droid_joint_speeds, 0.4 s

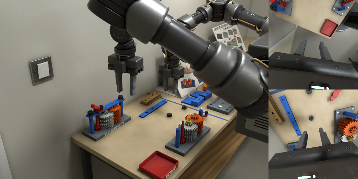R joints 107 12 -113 96 -69 14 83, 529 -104 955, 0 0 -100, -100 0 0, 38. L joints 130 32 -119 112 -72 29 85, 487 252 1098, 0 0 -100, -98 -18 0, 41. Torso joints 732. Base. Camera -69 867 1487, 58 -69 -42, -77 -64 -2

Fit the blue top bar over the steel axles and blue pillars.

[-0.13, -0.21, -0.26, -1.07, 0.04, 0.34, -0.79, 0.62, 0.00, 0.00, 0.00, 0.00, 0.00, 0.00, 0.00, 0.62, 0.000, 0.000, 0.000, 0.000]
